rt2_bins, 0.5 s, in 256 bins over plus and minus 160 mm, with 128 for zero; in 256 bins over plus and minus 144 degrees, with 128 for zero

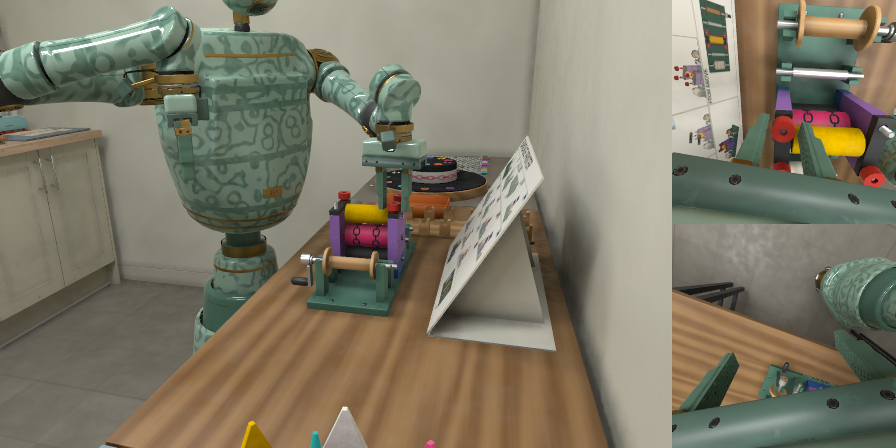R 363 -330 260, 0 0 -100, -90 43 0, 110. L 558 -15 164, 0 0 -100, -94 -34 0, 35. Base. Camera 1169 -742 424, -69 65 -30, 69 72 -3

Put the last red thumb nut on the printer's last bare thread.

0 128 128 128 128 128 128 0 129 128 142 128 128 128 175 128 128 128
